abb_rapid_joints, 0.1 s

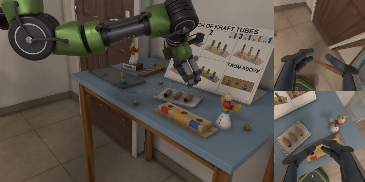R joints 55 7 98 45 -93 71, 442 -574 936, 33 -27 -90, -62 -79 1, 17, tips 0 -18 145, 12 16 146, -12 16 146. L joints 18 -11 106 52 -57 81, 542 283 909, 57 11 -81, 51 -82 25, 30, tips 0 24 146, 12 -23 146, -12 -23 147. Torso joints 712. Base. Camera -231 -778 1185, 79 46 -39, 51 -86 2
T_ROB_R: MoveAbsJ [55.1,7.1,97.9,44.9,-93.3,70.9], vmax, fine, tool0;
T_ROB_R: g_MoveTo 17.1;
T_ROB_R: Set_thumb [0.0,-18.0,144.7];
T_ROB_R: Set_index [11.5,16.0,146.4];
T_ROB_R: Set_middle [-11.5,16.3,146.3];
T_ROB_L: MoveAbsJ [18.2,-10.5,106.1,52.2,-57.4,81.4], vmax, fine, tool0;
T_ROB_L: g_MoveTo 29.5;
T_ROB_L: Set_thumb [0.0,23.9,145.6];
T_ROB_L: Set_index [11.5,-22.6,146.3];
T_ROB_L: Set_middle [-11.5,-22.9,146.8];
Set_torso [711.7];
Set_base [0.0,0.0,0.0];

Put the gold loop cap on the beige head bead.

T_ROB_R: MoveAbsJ [46.4,-0.4,104.2,42.8,-80.5,75.4], vmax, fine, tool0;
T_ROB_R: g_MoveTo 13.8;
T_ROB_R: Set_thumb [0.0,-17.0,144.5];
T_ROB_R: Set_index [11.5,14.6,146.2];
T_ROB_R: Set_middle [-11.5,16.0,146.2];
T_ROB_L: MoveAbsJ [18.3,-10.6,106.2,52.3,-57.4,81.3], vmax, fine, tool0;
T_ROB_L: g_MoveTo 29.8;
T_ROB_L: Set_thumb [0.0,23.9,145.5];
T_ROB_L: Set_index [11.5,-22.9,146.4];
T_ROB_L: Set_middle [-11.5,-22.5,146.2];
Set_base [0.0,0.1,0.0];
